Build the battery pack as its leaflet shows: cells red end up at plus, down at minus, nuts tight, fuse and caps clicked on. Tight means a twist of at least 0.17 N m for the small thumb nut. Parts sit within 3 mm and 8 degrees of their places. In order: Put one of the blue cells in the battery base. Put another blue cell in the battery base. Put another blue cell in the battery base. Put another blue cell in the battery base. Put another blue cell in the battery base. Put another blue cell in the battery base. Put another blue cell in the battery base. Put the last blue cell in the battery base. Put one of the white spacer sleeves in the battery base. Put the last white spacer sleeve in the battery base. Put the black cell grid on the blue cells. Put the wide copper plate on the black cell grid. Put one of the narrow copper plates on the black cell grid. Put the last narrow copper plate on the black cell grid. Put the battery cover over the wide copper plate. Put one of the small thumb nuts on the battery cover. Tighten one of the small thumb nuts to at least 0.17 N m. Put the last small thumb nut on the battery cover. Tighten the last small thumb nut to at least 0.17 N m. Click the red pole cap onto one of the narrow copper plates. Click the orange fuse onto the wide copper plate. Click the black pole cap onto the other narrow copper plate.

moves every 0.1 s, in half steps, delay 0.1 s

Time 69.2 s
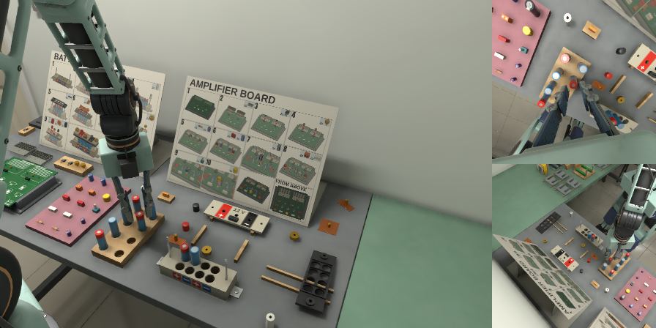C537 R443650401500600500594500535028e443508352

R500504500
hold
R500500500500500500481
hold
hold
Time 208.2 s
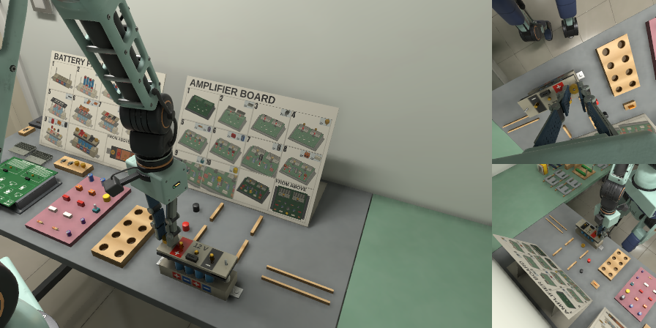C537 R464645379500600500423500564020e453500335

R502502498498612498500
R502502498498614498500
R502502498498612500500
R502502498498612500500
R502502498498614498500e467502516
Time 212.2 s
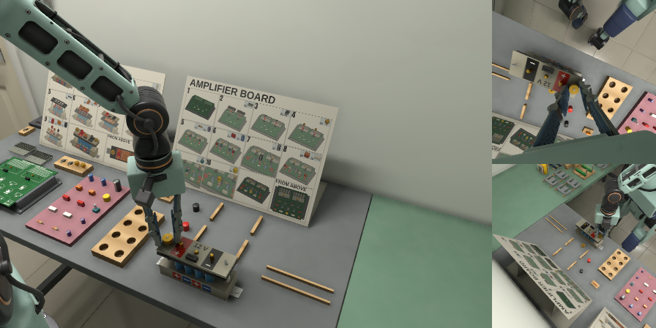C537 R463645379500600500403500475026e407512354

R500490500500414500500
R500498500500392502500e541476482
R502500500500386502500
R500500500500384500500
R500500500500384500500
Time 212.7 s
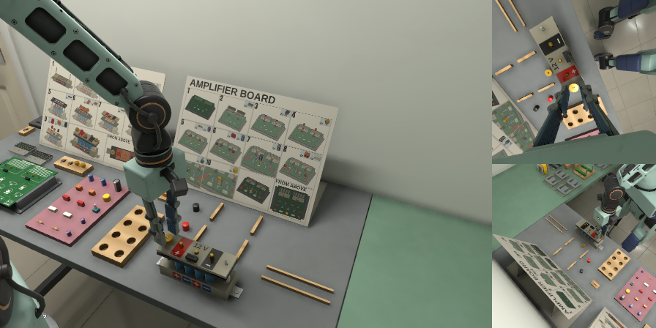C537 R463643379500600501451500413026e416506348

R500500500498384500500
R502500500498386500500
R500500500500386502500e533490486
R500500500500386502500
R500500500500384500500
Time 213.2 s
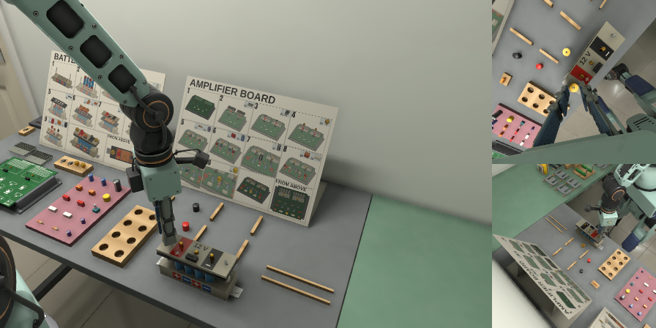C537 R463643379500600500554500416026e427502344

R500500500500386500500
R500500498498384500500
R500500500498384502500
R500500500500386502500e524496491
R500500498500386500500
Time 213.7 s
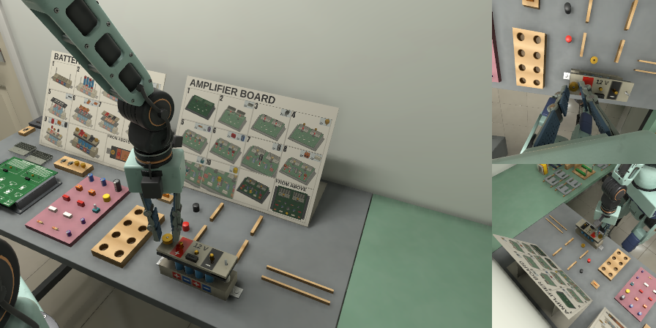C537 R464643379500600499599500510026e435500340

R498500498500382500500
R500500500500384500500
R502500502500384502500
R500500500500384502500
R500502500500398500500
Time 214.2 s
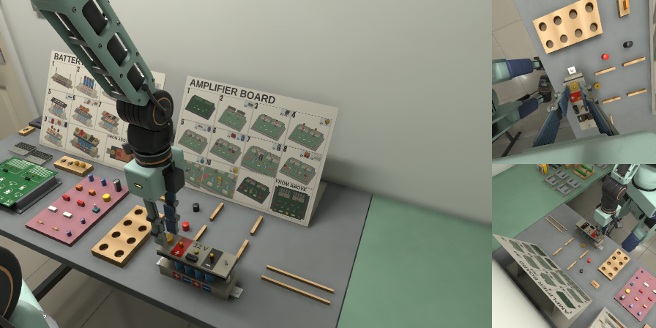C537 R464643379501600500537500593026e442499337

R500508500502422500500
R498512500500452502500e510506507
R500514500500480500500
R500510500500496500484
hold
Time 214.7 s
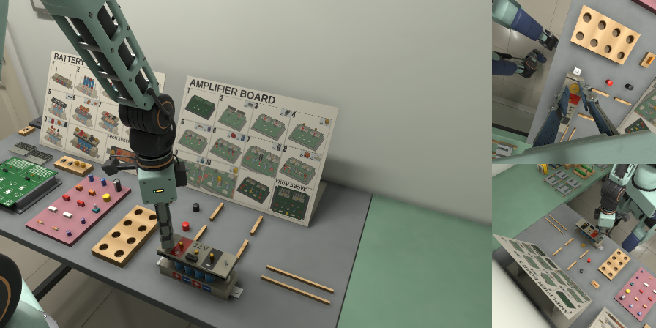C537 R464645379500600500476500597026e446500337

R500500500
hold
hold
hold
R500500498500526500500
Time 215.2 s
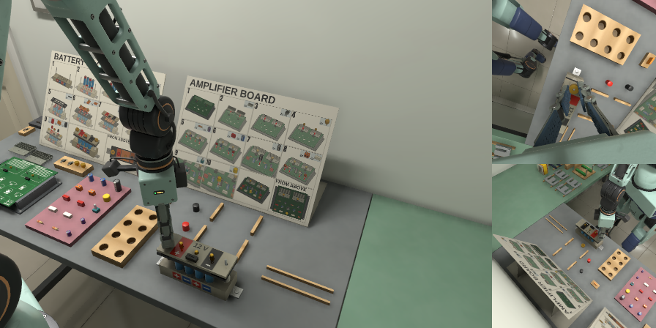C537 R464645379500600500476500597020e447500338

R500500498500572500500
R500500498500606500500
R500500498498614500500
R500500498498616500500
R500500498498616500500
